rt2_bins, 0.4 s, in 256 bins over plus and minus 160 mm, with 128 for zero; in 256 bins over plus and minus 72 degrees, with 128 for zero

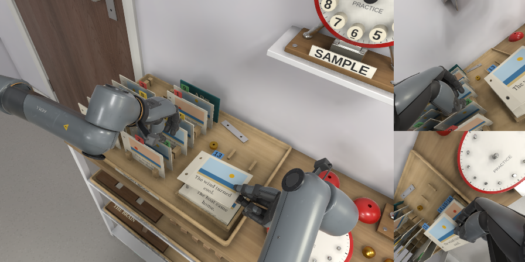R 591 -186 115, -12 97 -22, 11 -21 -97, 0, tips 16 40 123, 24 54 125, 6 53 124, -13 42 57. L 572 35 157, 10 1 -99, -99 -11 -11, 12, tips 16 -32 123, 25 -61 124, 6 -61 124, -13 -41 66. Base. Camera 252 -340 727, 50 43 -75, 67 -74 2

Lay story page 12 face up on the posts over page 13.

0 129 128 124 128 128 128 255 128 128 128 128 128 128 128 128 128 128 128 128 127 130 121 128 128 128 222 128 128 128 128 128 128 128 128 128 128 128 128 128 128 128
